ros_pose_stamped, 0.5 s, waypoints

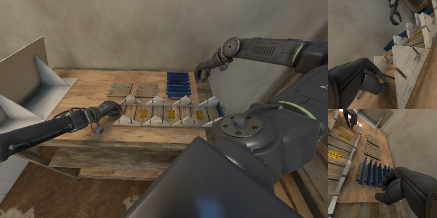R 349 -558 128, -2 -1 -100, 97 23 -2, 14, tips 13 26 104, 17 53 105, 3 52 105, -11 53 102, -23 55 92. L 535 -163 37, 10 -41 -91, -22 88 -42, 0, tips 13 -30 104, 13 -49 105, 5 -37 62, -8 -34 56, -18 -33 50. Base. Head -44 50. Camera 106 -56 526, 46 -44 -77, -70 -72 0
right_pose: {position: {x: 0.3492, y: -0.5578, z: 0.1282}, orientation: {x: -0.621, y: -0.784, z: 0.012, w: 0.003}}
right_gripper: {position: 0.0143}
right_thumb: {thumb_x: 0.0127, thumb_y: 0.0257, thumb_z: 0.1044}
right_index: {index_x: 0.0174, index_y: 0.0530, index_z: 0.1053}
right_middle: {middle_x: 0.0030, middle_y: 0.0522, middle_z: 0.1049}
right_ring: {ring_x: -0.0109, ring_y: 0.0531, ring_z: 0.1022}
right_little: {little_x: -0.0230, little_y: 0.0545, little_z: 0.0920}
left_pose: {position: {x: 0.5349, y: -0.1625, z: 0.0369}, orientation: {x: -0.119, y: 0.969, z: -0.215, w: 0.027}}
left_gripper: {position: 0.0003}
left_thumb: {thumb_x: 0.0129, thumb_y: -0.0297, thumb_z: 0.1040}
left_index: {index_x: 0.0133, index_y: -0.0487, index_z: 0.1051}
left_middle: {middle_x: 0.0054, middle_y: -0.0366, middle_z: 0.0624}
left_ring: {ring_x: -0.0082, ring_y: -0.0336, ring_z: 0.0556}
left_little: {little_x: -0.0181, little_y: -0.0326, little_z: 0.0501}
base: {forward: 0.0000, left: 0.0000, turn_left: 0.000}
head: {pan: -0.773, tilt: 0.880}

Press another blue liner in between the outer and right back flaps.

right_pose: {position: {x: 0.4485, y: -0.5849, z: 0.1282}, orientation: {x: -0.774, y: -0.633, z: 0.008, w: -0.001}}
right_gripper: {position: 0.0144}
right_thumb: {thumb_x: 0.0131, thumb_y: 0.0255, thumb_z: 0.1050}
right_index: {index_x: 0.0174, index_y: 0.0529, index_z: 0.1053}
right_middle: {middle_x: 0.0030, middle_y: 0.0524, middle_z: 0.1050}
right_ring: {ring_x: -0.0109, ring_y: 0.0532, ring_z: 0.1022}
right_little: {little_x: -0.0229, little_y: 0.0543, little_z: 0.0919}
left_pose: {position: {x: 0.5351, y: -0.1628, z: 0.0329}, orientation: {x: -0.119, y: 0.969, z: -0.213, w: 0.027}}
left_gripper: {position: 0.0129}
left_thumb: {thumb_x: 0.0109, thumb_y: -0.0178, thumb_z: 0.1070}
left_index: {index_x: 0.0130, index_y: -0.0487, index_z: 0.1054}
left_middle: {middle_x: 0.0049, middle_y: -0.0365, middle_z: 0.0623}
left_ring: {ring_x: -0.0083, ring_y: -0.0337, ring_z: 0.0559}
left_little: {little_x: -0.0178, little_y: -0.0325, little_z: 0.0501}
base: {forward: 0.0000, left: -0.0001, turn_left: 0.000}
head: {pan: -0.767, tilt: 0.881}
